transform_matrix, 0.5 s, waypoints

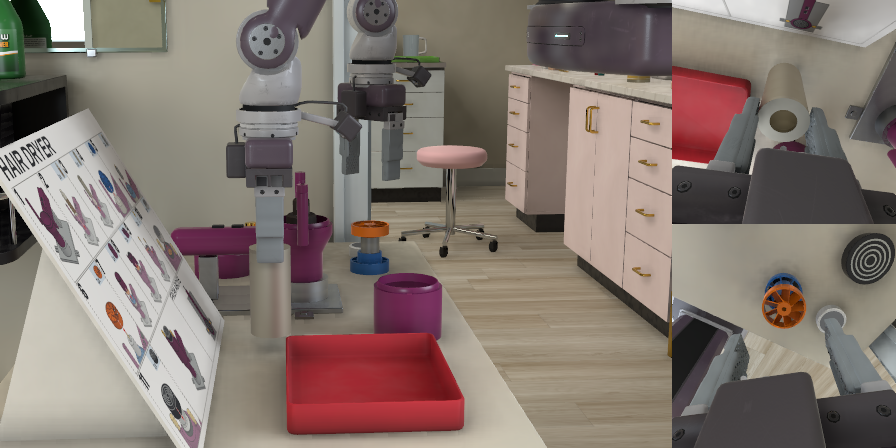R 357 -175 153, 1 0 -100, 64 -77 1, 72. L 503 178 119, 1 0 -100, 0 -100 0, 45. Base. Camera 499 1253 361, -6 -98 -20, -100 7 0
right matrix: 0.767 0.641 0.009 0.357 0.641 -0.767 0.000 -0.175 0.007 0.006 -1.000 0.153; gripper: 0.072
left matrix: 1.000 -0.002 0.007 0.503 -0.002 -1.000 -0.001 0.178 0.007 0.001 -1.000 0.119; gripper: 0.045
base: 0.000 0.000 0.000

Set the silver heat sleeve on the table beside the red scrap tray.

right matrix: 0.767 0.641 0.009 0.357 0.641 -0.767 0.002 -0.175 0.009 0.004 -1.000 0.153
left matrix: 1.000 -0.002 0.007 0.503 -0.002 -1.000 -0.001 0.178 0.007 0.001 -1.000 0.098; gripper: 0.035
